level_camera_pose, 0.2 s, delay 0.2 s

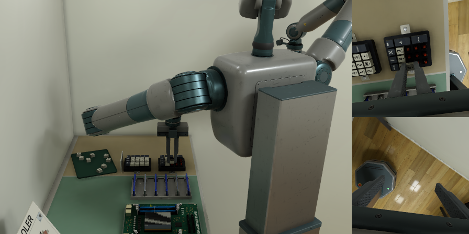R 518 567 1742, 0 100 0, 89 0 46, 128. L 1 837 1562, 0 100 0, 100 0 4, 18. Base. Camera 889, 1 38 93, 100 -2 0
R630642685500600500589500546128 L500709640500600500600500504018 B500500500

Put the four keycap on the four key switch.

R629642685 L500710640500600500600500505015
